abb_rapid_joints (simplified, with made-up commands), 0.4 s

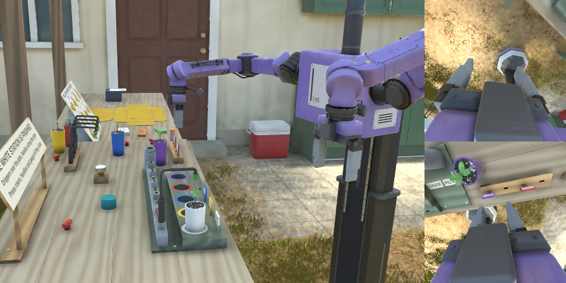R joints 145 94 33 97 -59 -106 59, 425 -532 158, 0 1 -100, -35 -94 -1, 47. L joints 161 48 8 105 -30 -80 41, 471 381 260, 0 0 -100, 0 -100 0, 94. Torso joints 834. Base. Camera 1264 1130 626, -50 -82 -28, -86 51 2
T_ROB_R: MoveAbsJ [144.6,93.9,32.6,97.5,-59.5,-105.6,59.4], v10, fine, tool0;
T_ROB_R: g_MoveTo 47.1;
T_ROB_L: MoveAbsJ [160.8,47.5,8.5,104.8,-29.9,-80.1,40.8], v10, fine, tool0;
T_ROB_L: g_MoveTo 94.0;
Set_torso [834.5];
Set_base [0.0,0.0,0.0];

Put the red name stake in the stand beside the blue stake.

T_ROB_R: MoveAbsJ [140.3,98.3,34.7,85.0,-64.4,-101.6,42.6], v300, fine, tool0;
T_ROB_L: MoveAbsJ [160.7,47.5,8.5,104.8,-30.0,-80.0,40.7], v10, fine, tool0;
